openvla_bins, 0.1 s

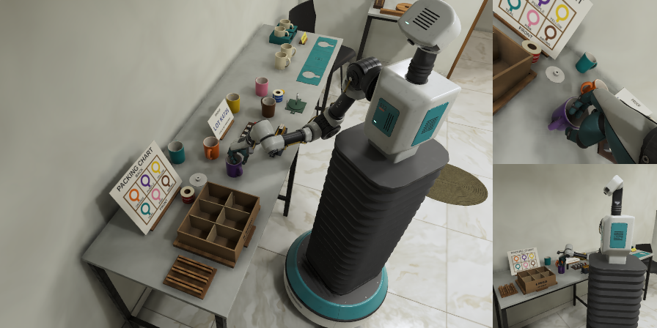R -32 -13 1568, 2 69 72, -93 -25 27, 25, tips 15 27 124, 24 67 126, 6 67 125, -10 40 66, -21 39 60. Base. Camera 1227, 1 -68 -73

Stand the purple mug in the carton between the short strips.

128 130 130 128 128 128 68 128 128 128 128 128 128 128 128 128 128 128 128 128 128 128 128 128 128
